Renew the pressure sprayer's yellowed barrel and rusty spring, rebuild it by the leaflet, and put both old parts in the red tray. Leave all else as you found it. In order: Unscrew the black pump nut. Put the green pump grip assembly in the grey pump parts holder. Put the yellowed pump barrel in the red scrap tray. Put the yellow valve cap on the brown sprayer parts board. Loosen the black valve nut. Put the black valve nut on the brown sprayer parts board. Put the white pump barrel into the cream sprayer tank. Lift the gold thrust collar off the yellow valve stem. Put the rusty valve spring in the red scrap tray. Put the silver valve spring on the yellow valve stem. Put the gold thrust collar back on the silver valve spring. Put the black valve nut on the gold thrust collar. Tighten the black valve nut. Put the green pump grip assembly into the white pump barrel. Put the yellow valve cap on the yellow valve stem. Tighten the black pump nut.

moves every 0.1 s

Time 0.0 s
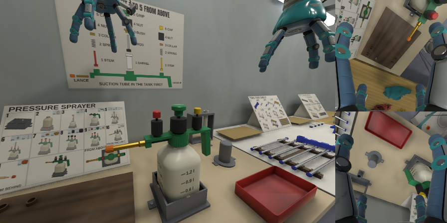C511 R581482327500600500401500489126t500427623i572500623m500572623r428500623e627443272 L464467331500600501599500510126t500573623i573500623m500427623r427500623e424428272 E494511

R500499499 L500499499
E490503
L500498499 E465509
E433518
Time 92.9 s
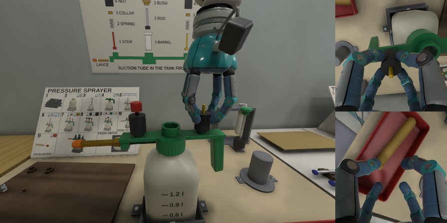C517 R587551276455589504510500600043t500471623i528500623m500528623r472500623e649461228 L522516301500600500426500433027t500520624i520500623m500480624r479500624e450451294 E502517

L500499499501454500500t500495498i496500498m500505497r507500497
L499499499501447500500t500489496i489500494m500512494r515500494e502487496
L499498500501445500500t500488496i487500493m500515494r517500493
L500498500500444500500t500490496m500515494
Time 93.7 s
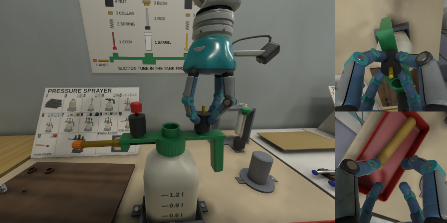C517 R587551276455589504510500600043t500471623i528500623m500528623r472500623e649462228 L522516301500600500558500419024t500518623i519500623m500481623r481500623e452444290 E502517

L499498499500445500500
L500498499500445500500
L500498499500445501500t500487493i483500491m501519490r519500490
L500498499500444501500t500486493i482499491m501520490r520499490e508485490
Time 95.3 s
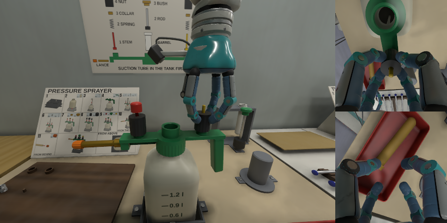C517 R587551276455589504510500600043t500471623i528500623m500528623r472500623e649462228 L521516301500600500433500574024t500518623i519500623m500481623r481500623e466424274 E502517

L501497499500448501500i483499492m502520490r520499490e500500500
L501497499500467501500i483499492m502520490r520499490
Li483499492m503520490r520499490
Li483499491m503520489r520499489e497501502
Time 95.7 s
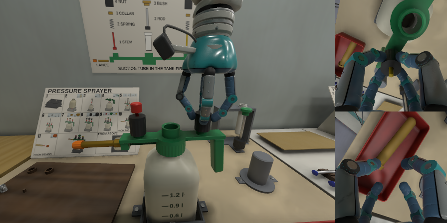C517 R587551276455589504510500600043t500471623i528500623m500528623r472500623e649462228 L521516301499600500403500523024t500518623i519500623m500481623r481500623e467424273 E502517

Li483499491m503520489r520499489
Li483499491m503520489r520499489
Lt500489495i487499494m502515493r515499493
L501497499500502499500t500496498i495500498m501505498r505500498
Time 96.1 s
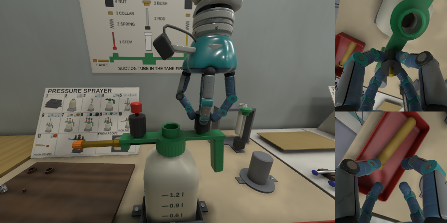C517 R587551276455589504510500600043t500471623i528500623m500528623r472500623e649462228 L521516301500600500403500524024t500519623i519500623m500481623r481500623e466424274 E502517

L501497499500506499500t500501500i501500500m500499500r499500500
L500497499500519500500t500502500i502500500m500498500r498500500
L500498500500534500500t500503500i503500500m500497500r497500500
L500499500500545500500t500503500i504500500m500496500r496500500
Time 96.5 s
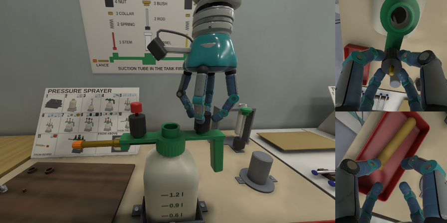C517 R587551276455589504510500600043t500471623i528500623m500528623r472500623e649462228 L522516301500600500417500556031t500522624i522500623m500478623r478500623e464426276 E502517

L499500500500550500500m500497500
L499500499500552500500t500502500
L500500498500553500500m500499500
L500499499500553500500m500499500
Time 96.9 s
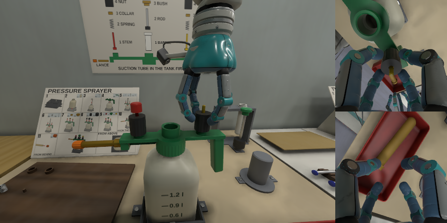C517 R587551276455589504510500600043t500471623i528500623m500528623r472500623e649462228 L522516301500600500480500598035t500525624i524500623m500476623r475500623e459431282 E502517

L500499499500553500500
L500499499500553500500
L499499499500553500500
L499499500500552499500
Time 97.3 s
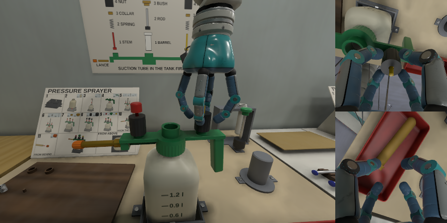C517 R587551276455589504510500600043t500471623i528500623m500528623r472500623e649462228 L521516301500600500554500584036t500525624i524500623m500475623r475500623e455436286 E502517

L500499499499553499500
L500499499499553500500
L500499499500553500500e497510505
L500499499500553500500
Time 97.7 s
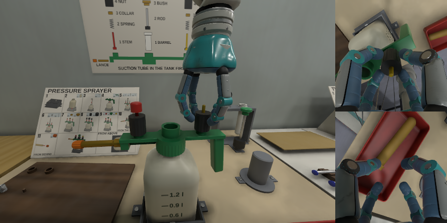C517 R587551276455589504510500600043t500471623i528500623m500528623r472500623e649462228 L521516301500600500598500521036t500525624i524500623m500475623r475500623e453442290 E502517

L500499499500553500500
L500499499500553500500
L500499499500552499500
L500499499499552500500
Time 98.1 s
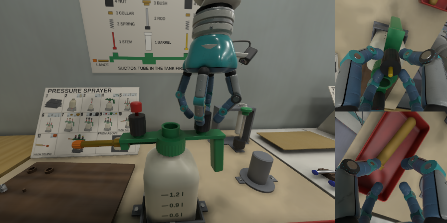C517 R587551276455589504510500600043t500471623i528500623m500528623r472500623e649462228 L521516301500600500584500446036t500525624i524500623m500475623r475500623e451447292 E502517

L500498499500553500500
L500499499500553500500e498508503
L500499499499553500500
L500499499499553500500
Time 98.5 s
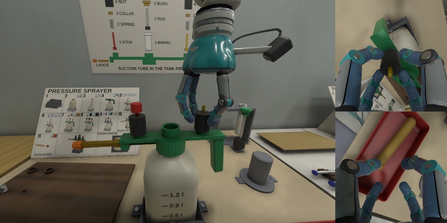C517 R587551276455589504510500600043t500471623i528500623m500528623r472500623e649462228 L522516301500600500522500402036t500525624i524500623m500475623r475500623e450451293 E502517

L500499499500553500500
L500499499500553499500
L500499499499553500500e499505501
L500499500500553500500
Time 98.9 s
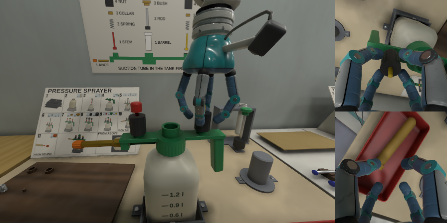C517 R587551276455589504510500600043t500471623i528500623m500528623r472500623e649461228 L521516301500600500447500415036t500525624i524500623m500475623r475500623e450454294 E502517

L500498499500550500500
L500499499500531500500
L500499499500512500500
hold
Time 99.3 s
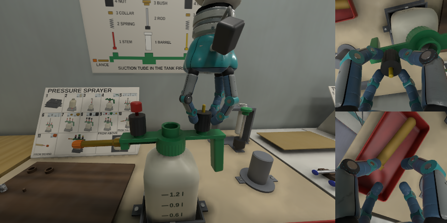C517 R587551276455589504510500600043t500471623i528500623m500528623r472500623e649461228 L522516301500600500419500441036t500525624i524500623m500475623r475500623e449456295 E502517

hold
L500499499500498500500t500495500i495500500m500504500r505500500
L500499500500497500500t500494500m500505500r506500500
L500499500500493500500t500494500i495500500m500505500r506500500
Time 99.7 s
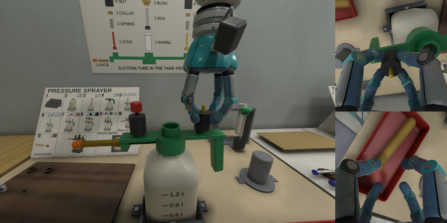C517 R587551276455589504510500600043t500471623i528500623m500528623r472500623e649461228 L522516301500600500421500439029t500520624i521500623m500478623r479500624e449456295 E502517

L500498499500486500500t500494500i494500500m500505500r506500500
L500498499500469500500t500498499i498500499m500501499r503500499
L500499499501454500500t500493496i491500496m500509496r510500495
L500499499501447500500t500488494i484500492m500517492r517500491
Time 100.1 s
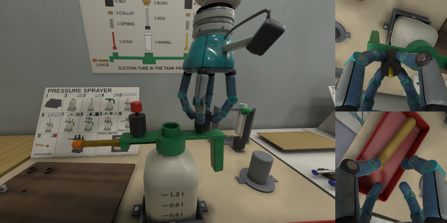C517 R587551276455589504510500600043t500471623i528500623m500528623r472500623e649461228 L522516301500600500461500408025t500518623i519500623m500480623r481500623e450454294 E502517

L500498499500445500500t500485492i480500489m500520489r521500488
L500498500500445500500t500486493m500520490r520500489e502489497
L500497500501445500500
L499497499501446500500m500519491r519500490
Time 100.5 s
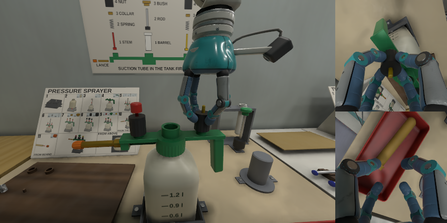C517 R587551276455589504510500600043t500471623i528500623m500528623r472500623e649462228 L522516301500600500540500409024t500518623i519500623m500480623r481500623e450451293 E502517

L499497499500445500500
L499497500500445501500
L499497499500445501500
L499497499501445500500e503486494
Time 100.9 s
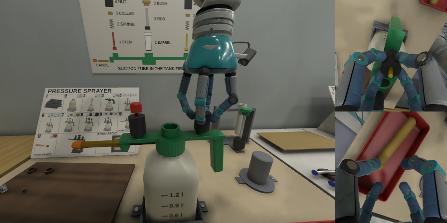C517 R587551276455589504510500600043t500471623i528500623m500528623r472500623e649462228 L522516301500600500590500456024t500518623i519500623m500480623r481500623e451447292 E502517

L499497499501444500500
L499497499500445501500
L499497499500445500500
L499497499501445500500
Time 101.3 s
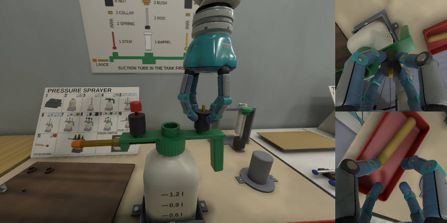C517 R587551276455589504510500600043t500471623i528500623m500528623r472500623e649461227 L522515301501600500589500545024t500518623i519500623m500481623r481500623e453441289 E502517

L499497499501445501500
L499497498500445501500e507485491
L499497498500445500500
L499497498500446500500
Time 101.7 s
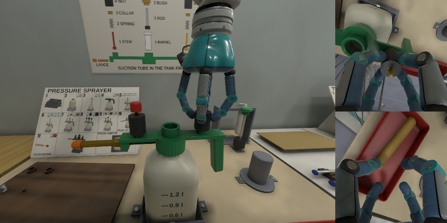C517 R587551276455589504510500600043t500471623i528500623m500528623r472500623e649461227 L521516301500600500529500596024t500518623i519500623m500481623r481500623e455436286 E502517

L500497498500445500500
L500497498500445500500
L500496498500445500500
L500496499500445501500
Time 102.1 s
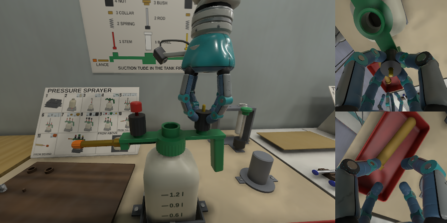C517 R587551276455589504510500600043t500471623i528500623m500528623r472500623e649462227 L521516301501600500459500591024t500518623i519500623m500481623r481500623e459430282 E502517

L500496499500445501500e514485484
L500496499501445500500
L501496499501448500500
L501496499500467500500
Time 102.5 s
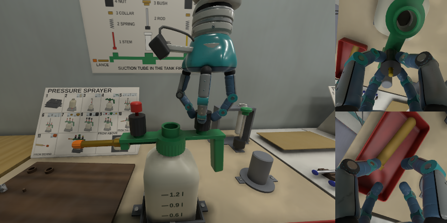C517 R587551276455589504510500600043t500471623i528500623m500528623r472500623e649462228 L521516301500600500404500529024t500518623i519500623m500481623r481500623e464425275 E502517

hold
hold
hold
L501496499500502500500t500493497i490500496m500510496r510500496
L500496499500506500500t500499500i499500500m500501500r501500500
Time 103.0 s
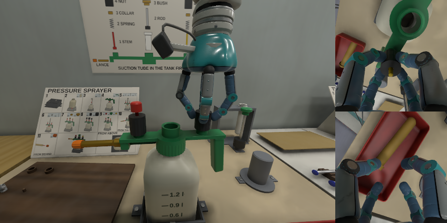C517 R587551276455589504510500600043t500471623i528500623m500528623r472500623e649462228 L521516301500600500403500526024t500518623i519500623m500480623r481500623e465424275 E502517

L500497499500519500500t500501500i501500500m500499500r499500500
L500497499500534500500t500502499i502500499m500498499r498500499
L500498499500545500500t500503499i503500499m500497499r497500499
L500499499500550500500t500504500i504500500m500495500r496500500
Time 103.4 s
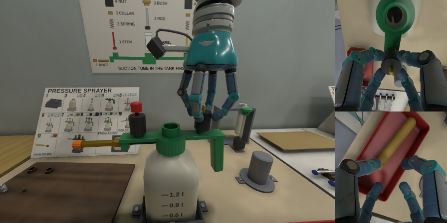C517 R587551276455589504510500600043t500471623i528500623m500528623r472500623e649462228 L522515301500600500418500557029t500521623i521500623m500479623r479500623e462427278 E502517

L500500499500552500500t500504500m500497500
L499500499500552500500r498500500
L499499499499553500500t500501500
L500499499499553500500
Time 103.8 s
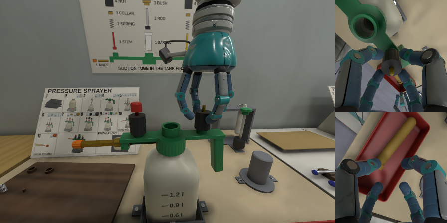C517 R587551276455589504510500600043t500471623i528500623m500528623r472500623e649462228 L521515301500600500490500600036t500525623i524500623m500475623r475500623e457432283 E502517

L500499500500553499500
L500499499500552499500
L499499499500552500500
L500500499500553500500
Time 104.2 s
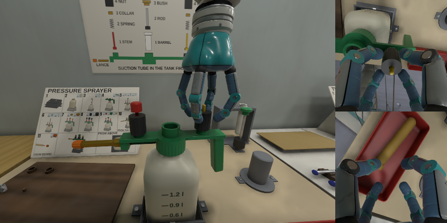C517 R587551276455589504510500600043t500471623i528500623m500528623r472500623e649462228 L521515301500600500563500578036t500525623i525500623m500475623r475500623e454438288 E502517

L500499499500553500500
L500499499500553500500e496510505
L500499499500553500500
L500499499499553500500
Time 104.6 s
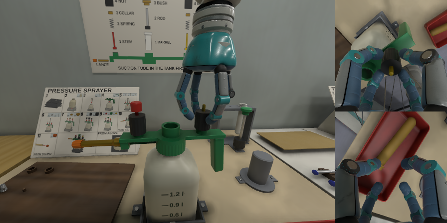C517 R587551276455589504510500600043t500471623i528500623m500528623r472500623e649461228 L521515301500600500599500510037t500525623i525500623m500475623r475500623e452443290 E502517

L500499500499553500500
L499499500500553500500
L500499499500553499500e497509504
L500499499500552499500
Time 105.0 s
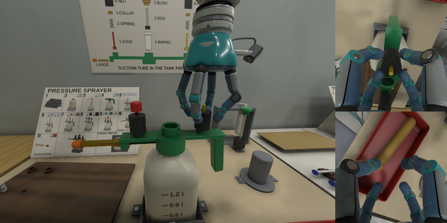C517 R587551276455589504510500600043t500471623i528500623m500528623r472500623e649461228 L521515301500600500578500437037t500525623i525500623m500475623r475500623e450448292 E502517

L500499499500553500500
L500499499499553500500
L500499499499553500500
L500499499500553500500
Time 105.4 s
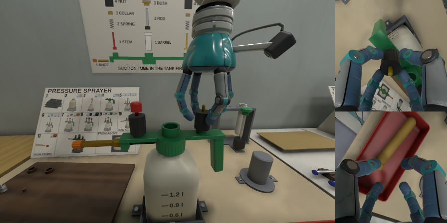C517 R587551276455589504510500600043t500471623i528500623m500528623r472500623e649462228 L521515301500600499511500401037t500525623i525500623m500475623r475500623e450452294 E502517

L500499499500553500500e499504501
L500499499500553500500
L500498499500553500500
L500499499499549500500
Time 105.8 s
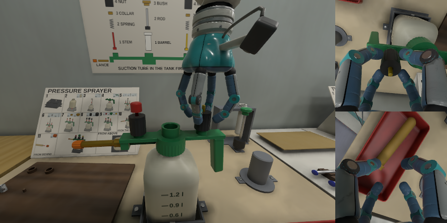C517 R587551276455589504510500600043t500471623i528500623m500528623r472500623e649462228 L521515301500600500437500422037t500525623i525500623m500475623r475500623e449455295 E502517

L500499499499531500500
L500499499500512500500
hold
hold
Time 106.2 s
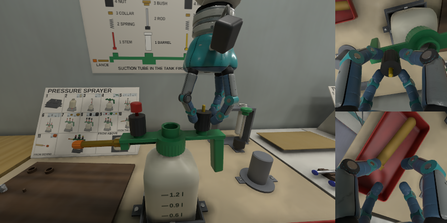C517 R587551276455589504510500600043t500471623i528500623m500528623r472500623e649462228 L521515301500600500418500442037t500525623i525500623m500475623r475500623e449456295 E502517

L500499500500499500500t500495500i496500500m500503500r504500500
L500499500500497500500i495500500m500504500r505500500
L500499499500492500500t500495500i495500500
L500498499500486500500t500495500i495500500m500504500r505500500
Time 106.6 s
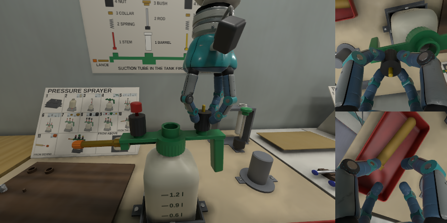C517 R587551276455589504510500600043t500471623i528500623m500528623r472500623e649462228 L521515301500600500422500438029t500520623i521500623m500478623r479500623e449456295 E502517

L500498499501470500500t500495500i494500500m500502501r501500500
L500498499501454500500t500497499i495500498m500504499r504500498
L500498500500447500500t500493496i488500494m500512495r512500495
L499499500500445500500t500491495i485500492m500515493r515500493
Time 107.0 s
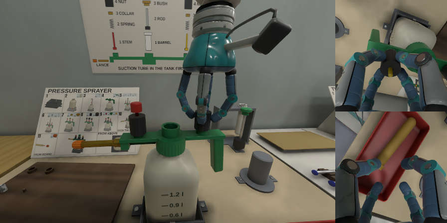C517 R587551276455589504510500600043t500471623i528500623m500528623r472500623e649462228 L521515301500600500469500405026t500518623i519500624m500479623r480500623e449454294 E502517

L499498500501445500500e501489497
L499498500501445500500t500491495i485500492m500514493
L499498500500445500500t500490494i483500491m500516492r515500492
L499498500500444500500t500488494i481500490m500518491r517500491
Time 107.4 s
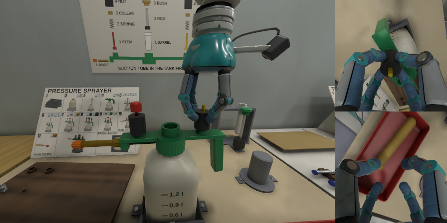C517 R587551276455589504510500600043t500471623i528500623m500528623r472500623e649462228 L522515301500600500548500412025t500518623i519500623m500480623r481500622e450450293 E502517

L499497499500445501500i480500490m500518491r518500491e503487495
L499497499501445501500
L498497499501445501500
L498497499500444500500
